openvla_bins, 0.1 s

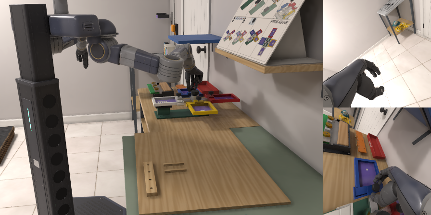R 155 -98 1631, 2 95 30, 53 -26 81, 29, tips 14 25 124, 24 69 125, 7 70 126, -10 40 62, -22 39 56. L -500 -275 2076, 2 95 30, 23 29 -93, 34, tips 15 -22 124, 24 -71 125, 6 -71 125, -10 -41 66, -21 -39 60. Base. Camera 517, -2 -95 -31

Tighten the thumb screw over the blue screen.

128 128 128 127 98 118 80 129 127 129 128 128 128 128 128 128 128 128 128 129 128 129 128 128 128 128 128 128 91 128 128 128 128 128 128 128 128 128 128 128 128 128 128 128 128 128 128
